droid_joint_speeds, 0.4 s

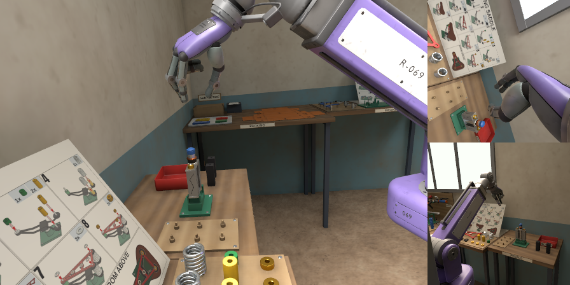R joints 17 128 17 0 -85 -35, 547 -158 1141, 7 -38 -92, 99 17 0, 37, tips 15 21 122, 23 73 123, 6 72 122, -8 32 77, -19 32 70. Torso joints 529. Base. Camera 632 365 1181, -20 -94 -26, -97 23 -9

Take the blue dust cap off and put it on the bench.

[0.33, -0.28, -0.013, 0.11, 0.48, -0.61, 0.59, -0.004, -0.034, 0.009, 0.003, 0.024, 0.002, 0.000, 0.026, 0.007, 0.000, 0.000, 0.008, 0.000, 0.002, 0.007, 0.000, 0.000, 0.000, 0.000]
